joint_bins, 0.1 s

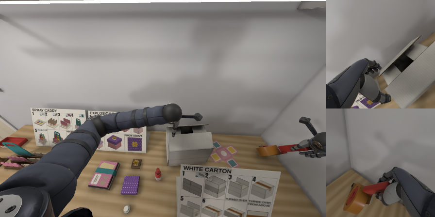R joints 73 65 -88 70 50 -55 96, 630 -575 1035, 27 12 -95, 37 -93 -1, 16, tips 13 31 124, 21 61 125, 5 63 125, -12 53 120, -27 57 109. L joints 66 28 -70 112 36 -100 79, 534 73 1106, 0 0 -100, -99 -16 0, 80, tips 15 0 124, 21 -94 125, 4 -94 125, -12 -95 121, -28 -95 107. Torso joints 841. Base. Camera 133 22 1564, 75 21 -63, 27 -96 0

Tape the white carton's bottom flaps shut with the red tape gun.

132 126 132 127 130 126 126 2 128 128 128 128 128 128 128 128 128 128 128 128 128 128 128 128 128 128 128 128 128 128 212 128 128 128 128 128 128 128 128 128 128 128 128 128 128 128 128 128 128 128
